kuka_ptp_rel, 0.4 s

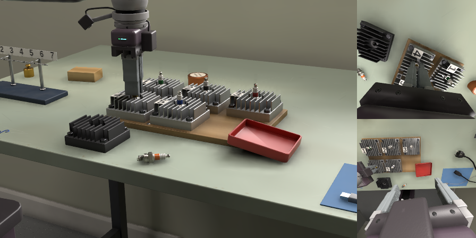R joints 10 14 37 102 0 27 -10, 394 -249 276, 0 0 -100, 0 -100 0, 94. L joints -29 60 34 67 0 20 -56, 426 -11 67, -1 1 -100, 100 8 -1, 9. Torso joints 875. Camera -509 -449 379, 88 32 -35, 34 -94 -3

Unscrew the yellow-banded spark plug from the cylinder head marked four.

R: PTP_REL {A1 -0.06, A2 0.07, A3 -0.03, A4 -0.08, A5 -0.02, A6 0.05, A7 0.06}
L: PTP_REL {A1 0.00, A2 0.06, A3 -0.06, A4 -0.06, A5 0.11, A6 0.12, A7 47.12}
L: GRIP(0.4)
